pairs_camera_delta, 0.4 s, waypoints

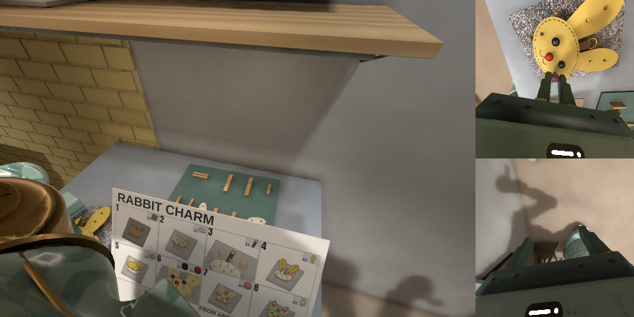R 486 474 252, 13 63 77, -14 78 -61, 91. L -401 203 545, 1 75 66, 51 -57 65, 15. Base. Head 40 41. Camera 605, 0 -75 -66

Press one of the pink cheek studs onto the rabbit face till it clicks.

R: position x=+0 y=+0 z=+0 | L: position x=+2 y=+13 z=+10 rotation rx=+0.0 ry=+0.0 rz=+0.7 grip=-15 | head pan=-0.2 tilt=+0.0
